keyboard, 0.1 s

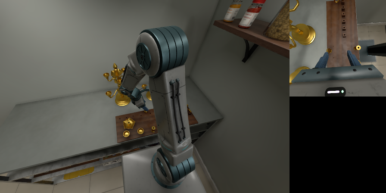R 3 593 444, 43 89 13, 28 0 -96, 62. Base. Camera 783, 0 75 66, 100 0 0

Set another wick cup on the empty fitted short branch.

> a5 f13 s19 e6 j1
